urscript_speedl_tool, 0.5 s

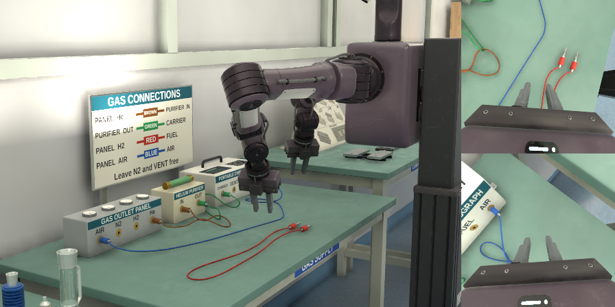R 237 469 2298, -9 91 41, 98 0 21, 31. L 92 485 1845, 13 91 40, 95 0 -32, 31. Base. Camera 1307, 0 17 98, 100 0 0

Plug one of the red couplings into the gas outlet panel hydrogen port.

speedl(in_tool([0.001, 0.001, 0.001, 0.00, 0.00, 0.00]), a=5) # right
rq_move(182) # right
speedl(in_tool([0.091, 0.114, 0.082, -0.21, 0.01, 0.46]), a=5) # left
rq_move(183) # left
set_base([0.000, 0.000, 0.000])
